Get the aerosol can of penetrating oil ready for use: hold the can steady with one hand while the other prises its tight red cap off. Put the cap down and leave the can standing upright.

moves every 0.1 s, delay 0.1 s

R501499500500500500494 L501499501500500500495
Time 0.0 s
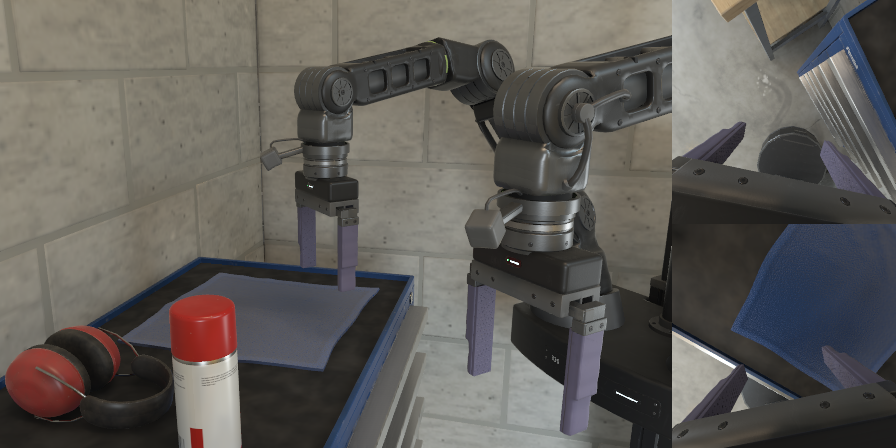C515 R493582470500600500451500587110e559509524 L541583384500600500451500587110e617507421

R500498496499499502500 L497499501499501502500
R497495489497499504488 L491499502498502506491
R494491480494498507500 L483498504497503510500
R492489471492496510492 L476497505495504514495
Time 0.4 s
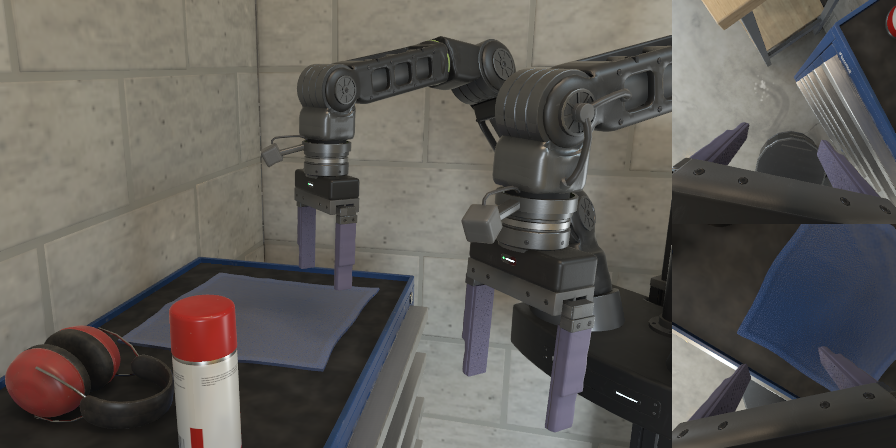C515 R491581467496600497450501587098e559509524 L538582384494600498453499588101e618506421

R491487465491495512500 L472495506494504516500
R490486464490495513500 L471495506494505517500
R490485464489496513500 L471495506495505517500
R490485464489496513500 L471495507495505517500
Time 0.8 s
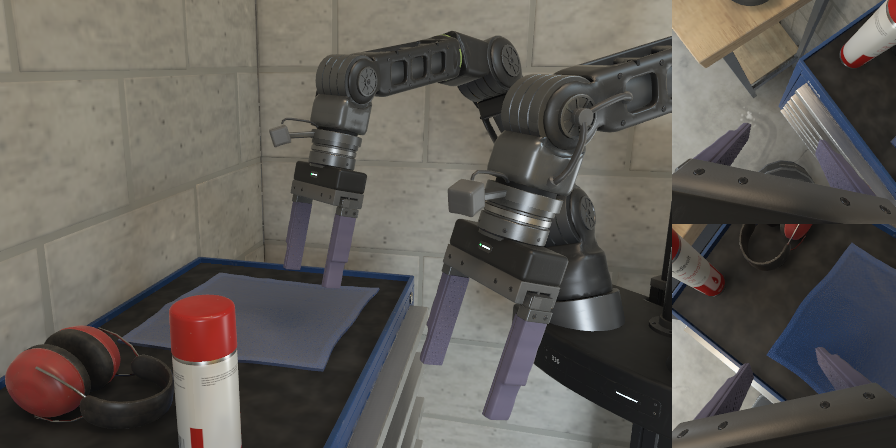C515 R487576451479596482443503582092e561507523 L525581387470595491460496591096e624504422

R490485464490495513500 L471495507494505517500
R490485464490495513500 L471495507494505517500
R490485464490496513500 L472494506494505517500
R490485464490496513500 L472494507494505517500
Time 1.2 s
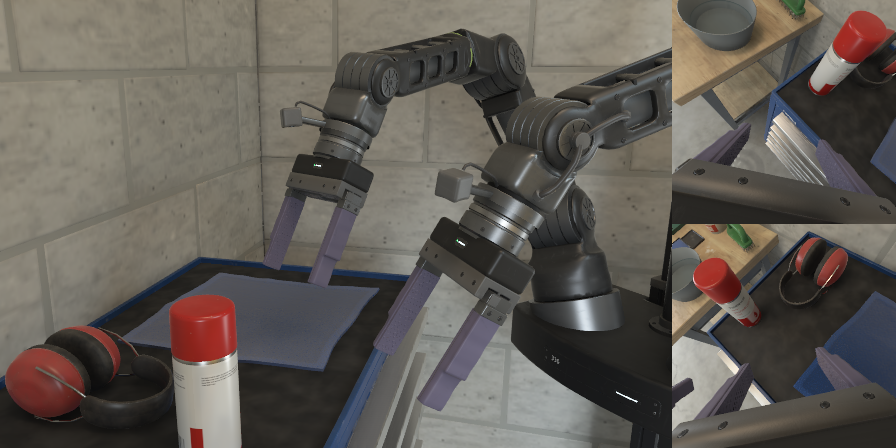C515 R482569435463586466437504578092e563507522 L512579390446583486468495595096e627503423

R491484464489495513500 L472494507495505517500
R491484465489495513500 L472494507495505517500
R491484465490495512500 L472494507494505517500
R491484465490495512500 L473494508494505517500
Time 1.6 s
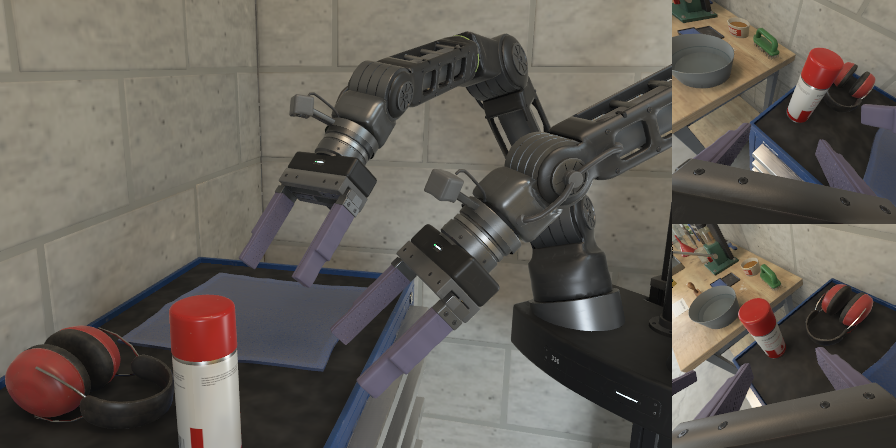C515 R478563418451572450431503572092e563507520 L499577393426566485477496597096e627503422

R492485469491496512500 L476494506495504516500
R494488475492497510500 L479494505496503514500
R496490482494498507500 L485495505497503510500
R497493489496498505500 L491497504498502507500
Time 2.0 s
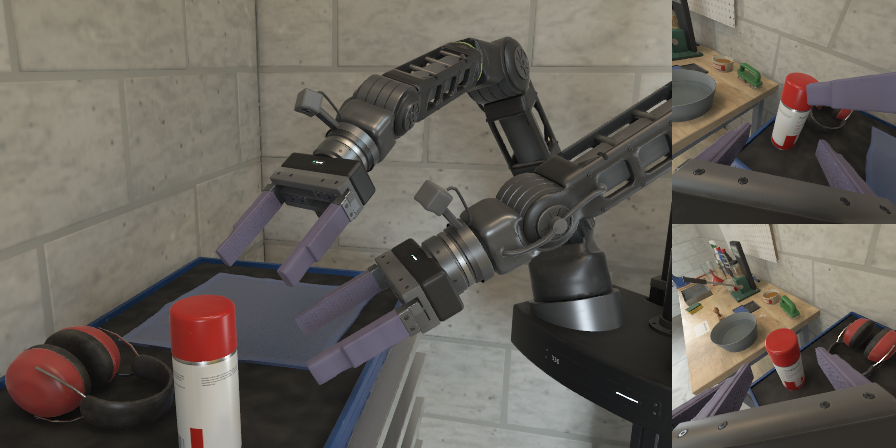C515 R474557405444557439427501568092e563508515 L488574395413547486483499599096e623505420

R499496494 L495498503499501504500
R501499499499500501500 L498499502499501502500
R501499500
hold
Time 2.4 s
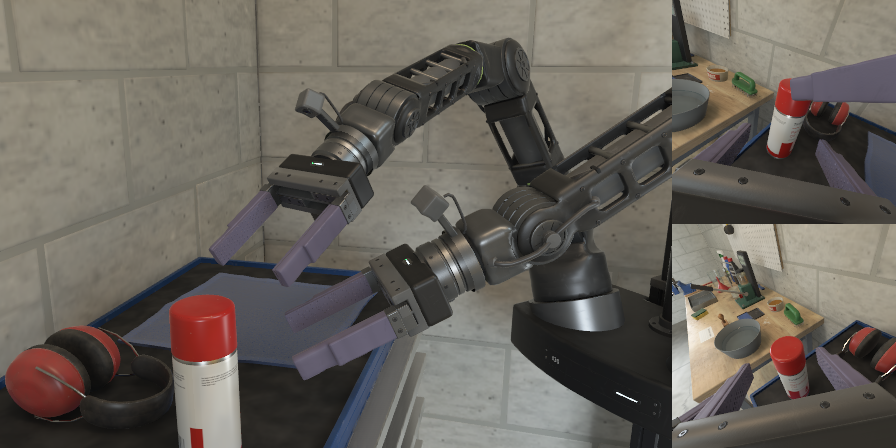C515 R474556403443553437426500567092e563508513 L486574396410542486485500599096e622506418

R501499501 L501498501
hold
hold
R501498502 L501498502
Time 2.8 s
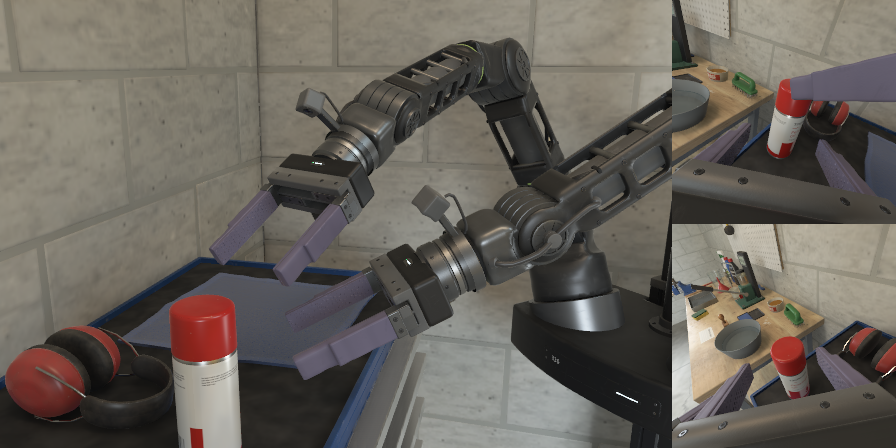C515 R474556403443553437426500567092e563508513 L486574396410542486485500599096e622506418

hold
R502499502 L502498501
hold
hold
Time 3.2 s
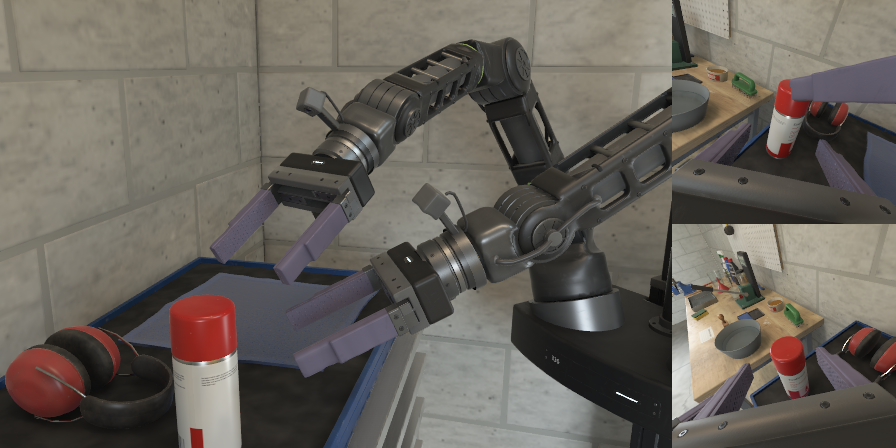C515 R474555403443553437426500567092e563508514 L486573396410542486485500599096e622506418

L494505500
L487511499
L478518498
R500500500 L471523498
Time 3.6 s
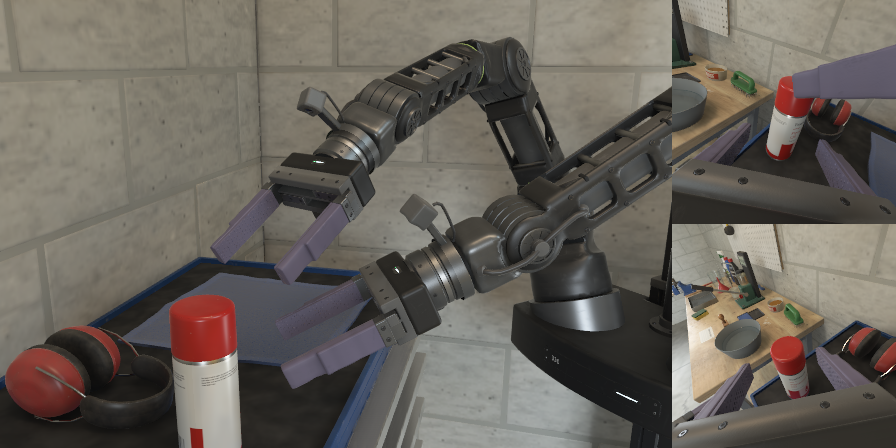C515 R474555403443553437426500567092e563508514 L482577395410542486485500599096e618508418

R496504497 L470525498
R492509492 L472523499
R488514487 L476520499
R485518484 L479517498
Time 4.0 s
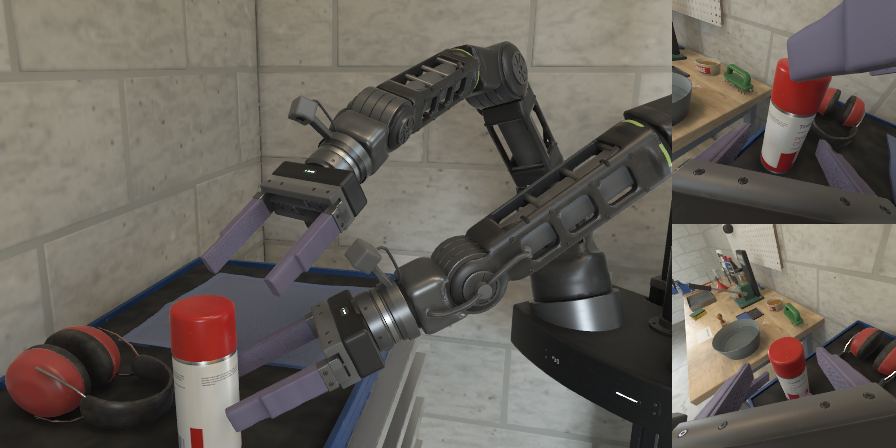C515 R471559400443553437426500567092e561510511 L468588394410542486485500599096e604517416

R485518485 L483513499
R487515487 L488510500500500500460
R490511489 L493506500500500500460
R492509491500500500460 L496503500500500500460
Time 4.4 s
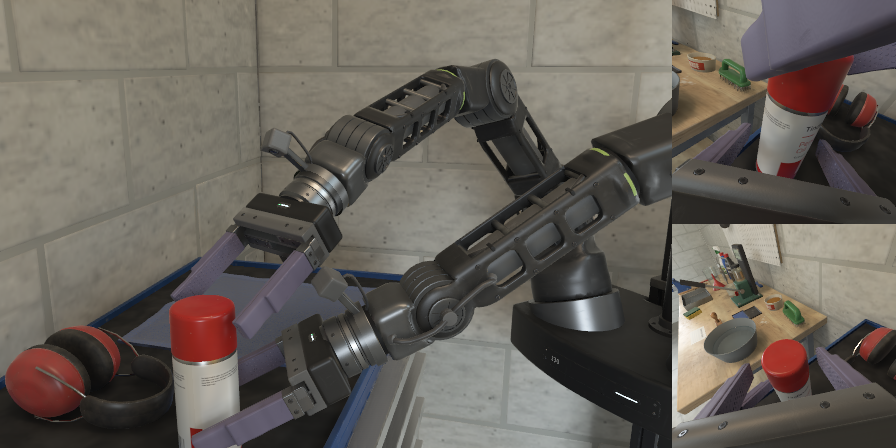C515 R464567394443553437426500567092e555517504 L461594393410542486485500599096e596524416

R495506494500500500460 L498502500
R497503498500500501460 L500500500500500500460
L501498501500500500467
R501499500499500500466
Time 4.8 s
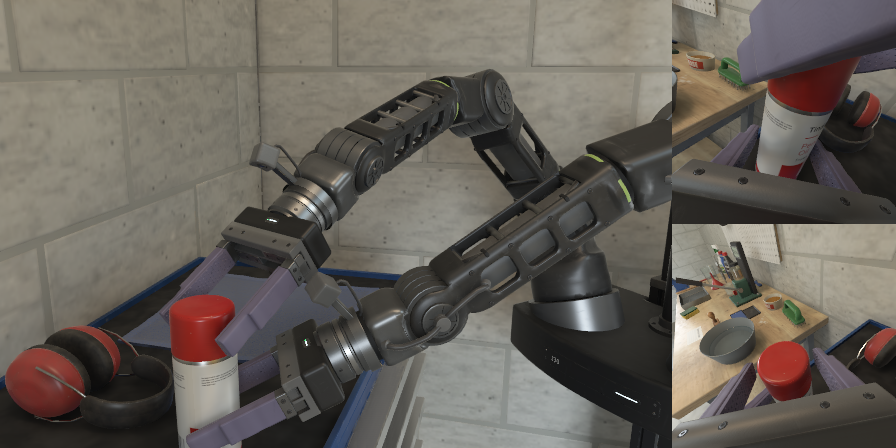C515 R462569391443553437426500567079e553520500 L460595393411543487485500599069e595526415

hold
R501500501500500500500
hold
hold
hold
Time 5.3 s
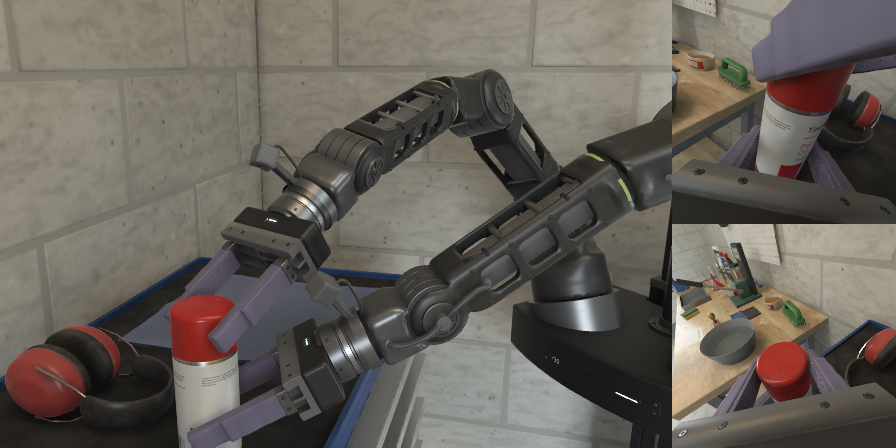C515 R462569391443553437426500567064e553520500 L460595393411543486485500599065e595526415

hold
R502496500
R502493500
R502488500
R502484501
R502485502 L501499501499500501500
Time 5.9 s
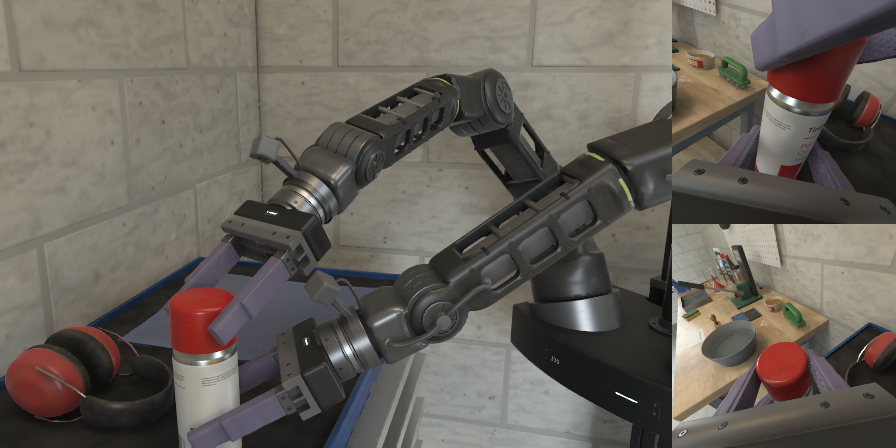C515 R462566391443552437426500567064e553520500 L460595393411543487485500599065e595525415

R501486501
R500485501 L501499500
R501484501
R501486500
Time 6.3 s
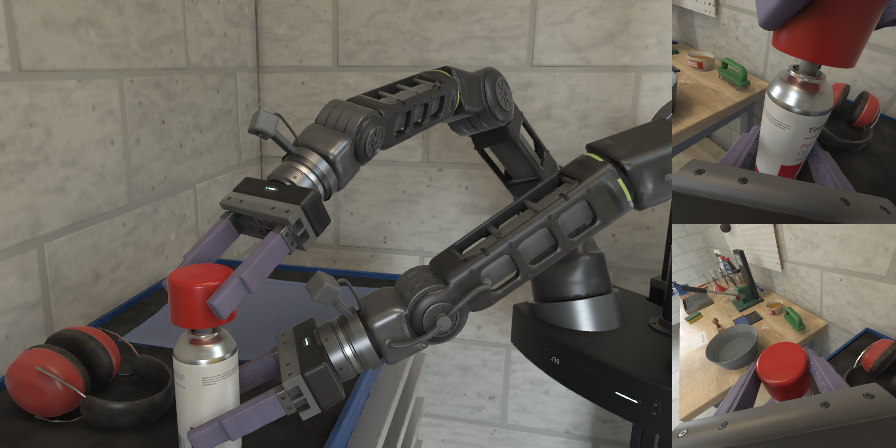C515 R462560391443553437426500567064e553520501 L460595393411543486485500599065e595525416

R502490500
hold
hold
R501499501
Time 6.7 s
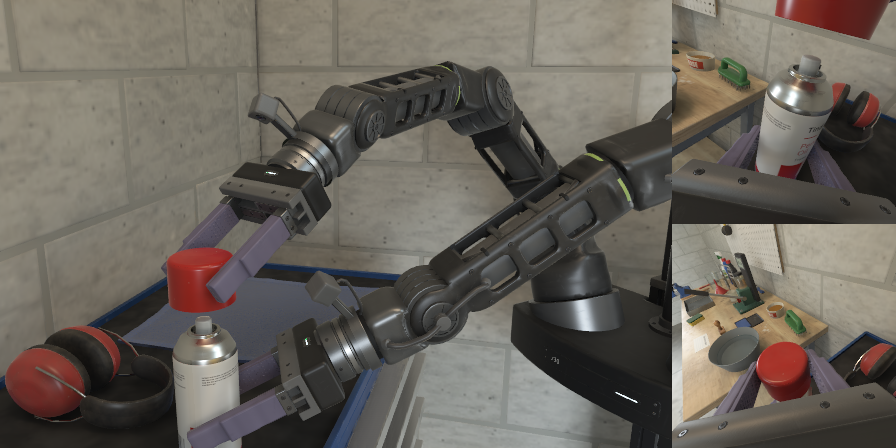C515 R462556391443553437426500567064e553520501 L460595393411543486485500599065e595526416

hold
R501499502
R505499510500497500500
R509499520500493500500
R514499533500489500500
R518501543500486499500
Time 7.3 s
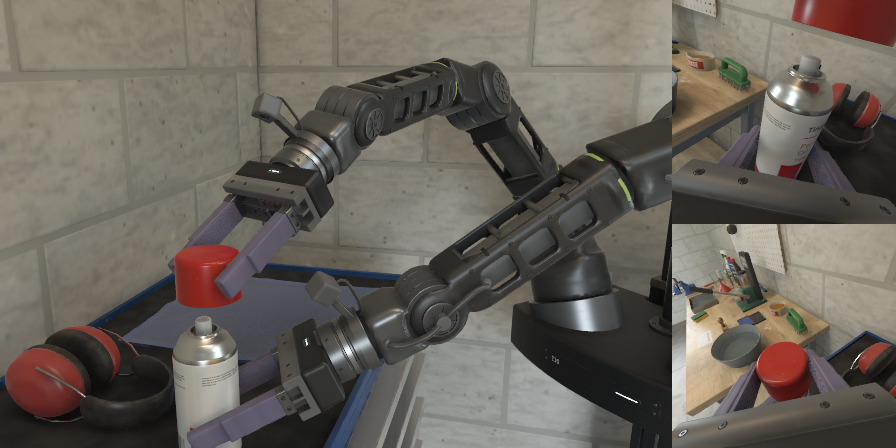C515 R463556396446553434423500563064e553517507 L460595393411543486485500599065e595526416

R519506546500483499500
R519513543500483500500
R517524537500484500500
R515534530500485500500
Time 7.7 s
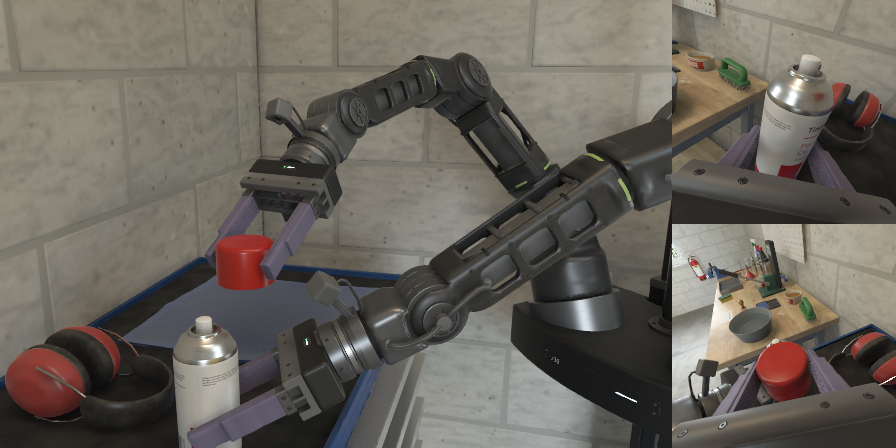C515 R471560415462553424410500545064e550515532 L460595393411543486485500599065e595526415

R511541522500486500500
R509546515500488500500
R506546509500491499500
R504542505500494499500
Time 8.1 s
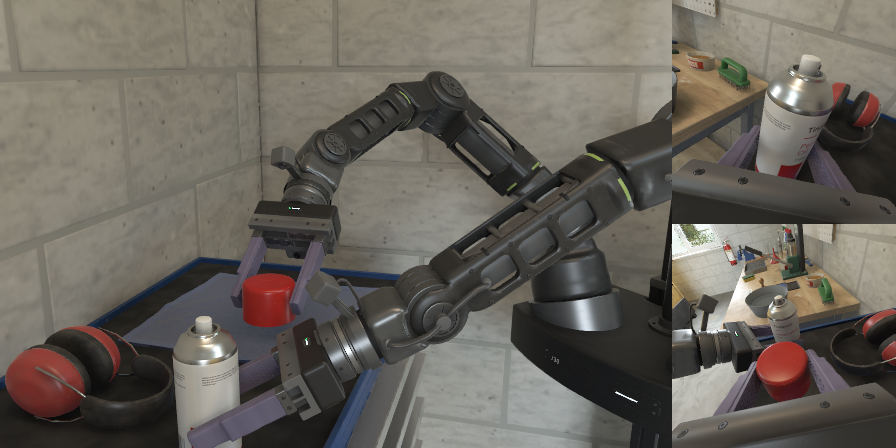C515 R476578425478553418403499525064e542524546 L460595393411543486485500599065e595526415

R504537503500495500500
R503532501500496500500
R502525500500497500500
R501520500
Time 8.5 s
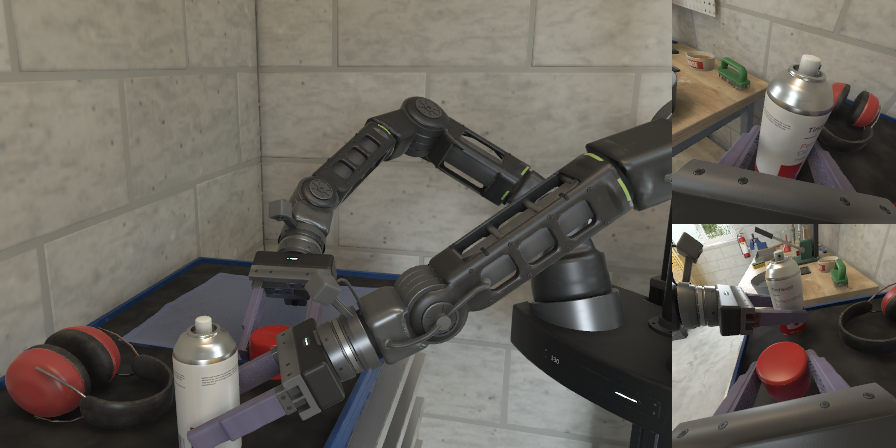C515 R477595426486553416401500517064e535535549 L460595393411543486485500599065e595526415

R501513501500499500500
R501508501
R501503500
hold
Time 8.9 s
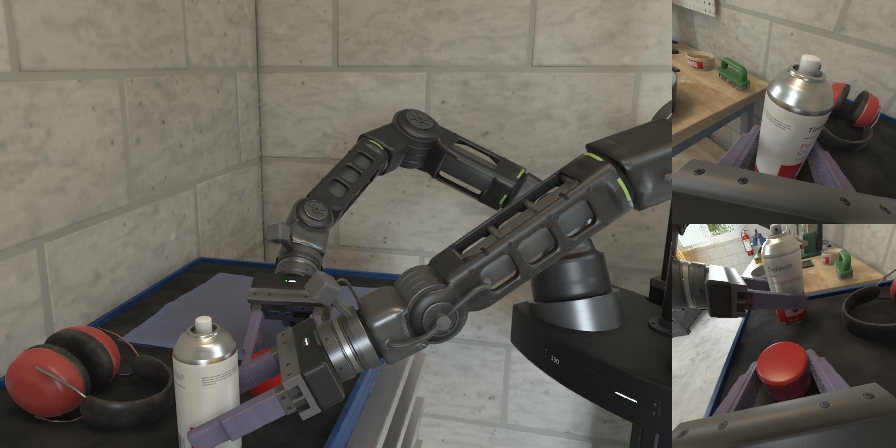C515 R477602426487553416401500515064e533540550 L460595393411543486485500599065e595526415

hold
R501499500
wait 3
R501499500500500500526 L501499500500500501525
hold
hold
L501499500
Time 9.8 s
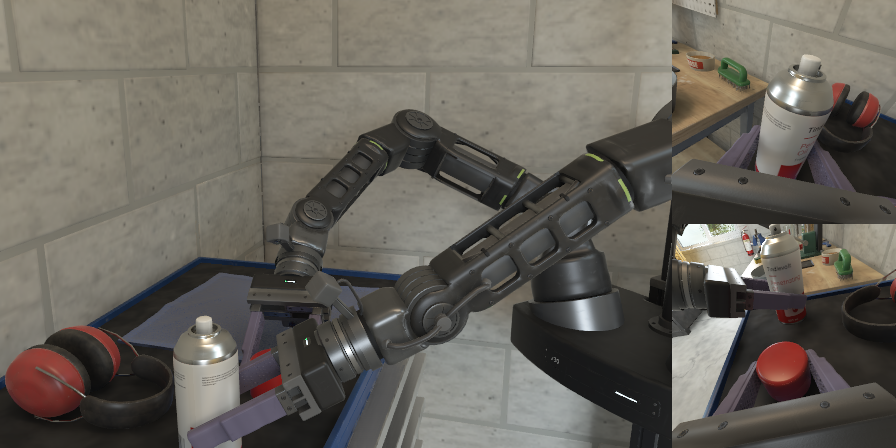C515 R477602426487553416401500515064e533540549 L460595393410542487485500599065e595526415

hold
hold
R502499500
hold
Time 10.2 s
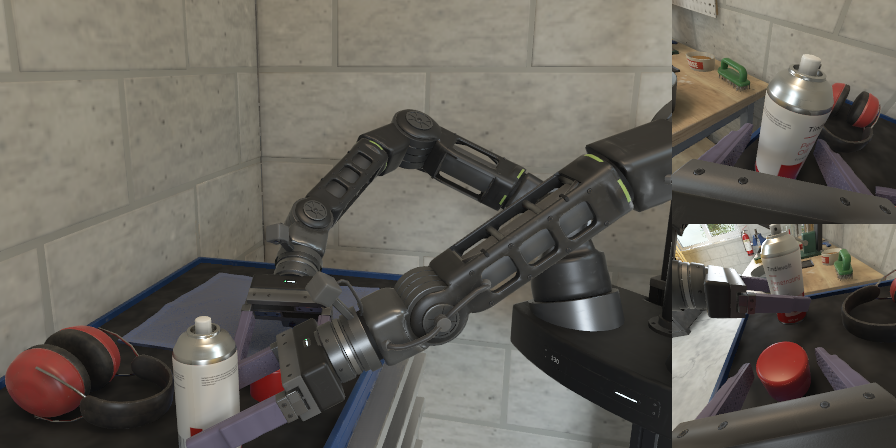C515 R477602426487553416401500515090e533540549 L460595393410542486485500599090e595526415

hold
R502496503 L504496500
R503491508 L509493501
R504480517 L517487503
R505469525 L524482504
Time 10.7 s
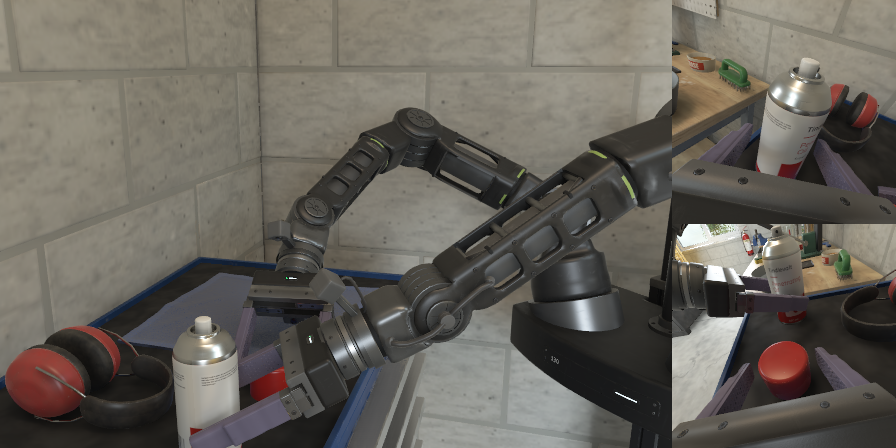C515 R477600428487553416401500515090e534539551 L462594394410542486485500599090e597524415

R506464529 L530476504
R506462530 L534474505
R506468525500499500500 L535474504
R505477517 L533476505
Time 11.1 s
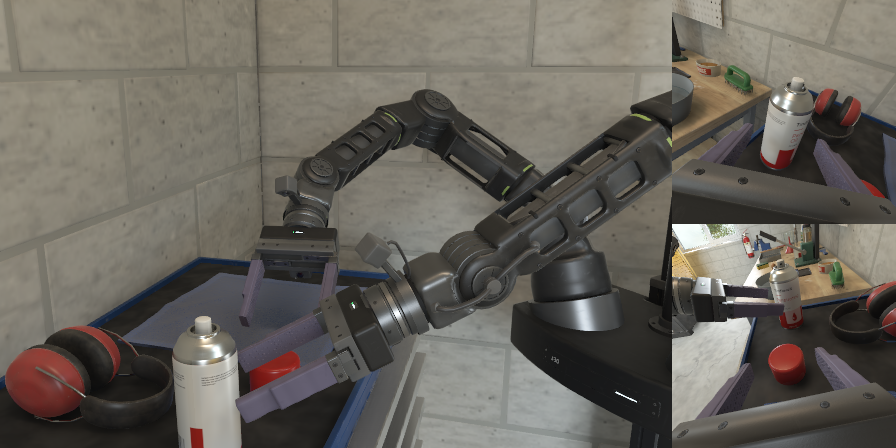C515 R479585440487553416401500516090e543530559 L474584396410542486485500599090e608514417

R502487509 L525481504
L517487502
L509493501
L504497500
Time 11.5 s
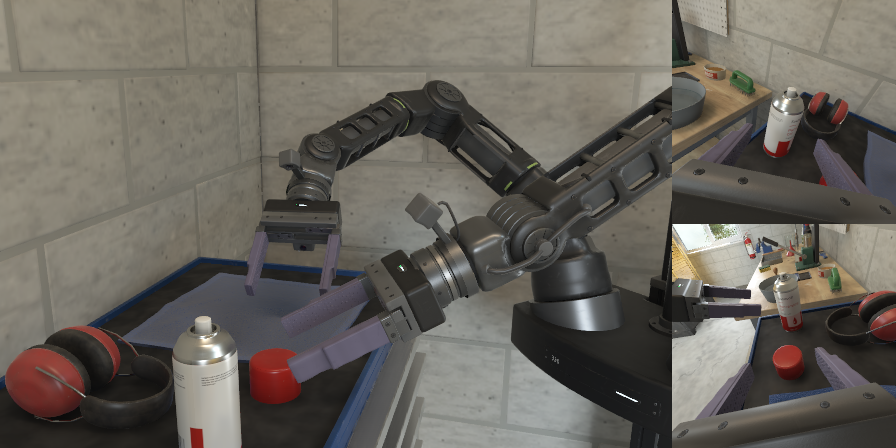C515 R480579445488553416401500515090e547527562 L485576397410542486485500599090e620507418

hold
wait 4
R502499499 L502500499
hold
hold
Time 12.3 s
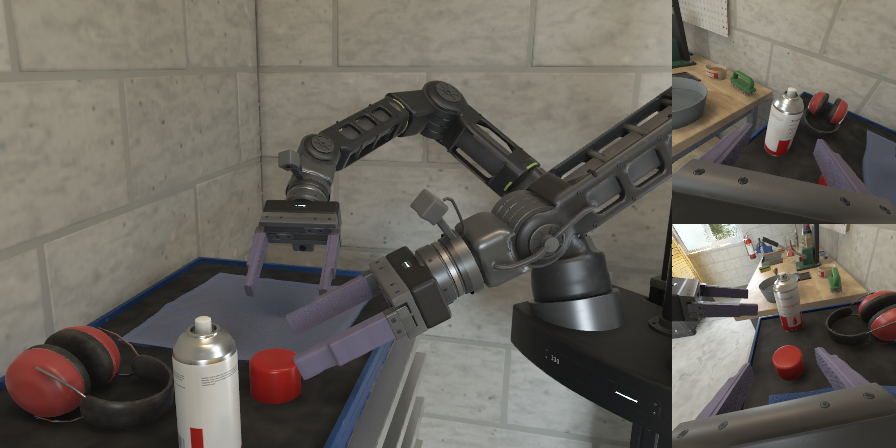C515 R480579445488553416401500515090e547527562 L486575397410542486485500599090e621506418

hold
hold
hold
hold
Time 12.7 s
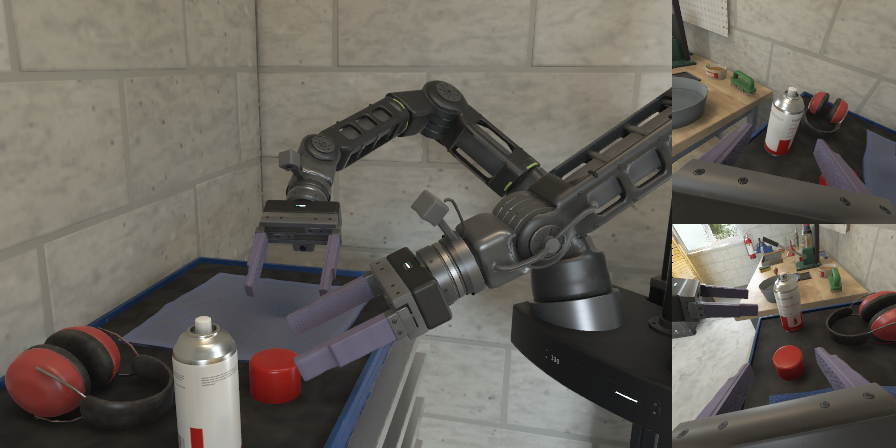C515 R480579445488553416401500515090e547527562 L486575397410542486485500599090e621506418

hold
hold
L501499500
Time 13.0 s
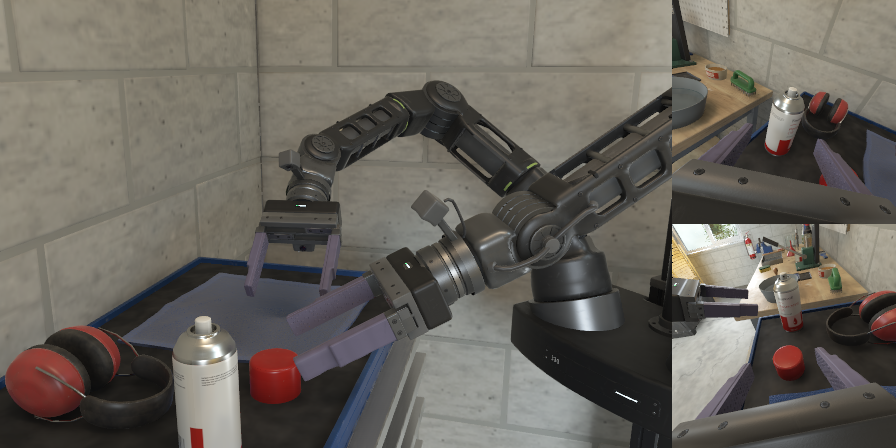C515 R480579445488553416401500515090e547527562 L486575397410542486485500599090e621506418

done
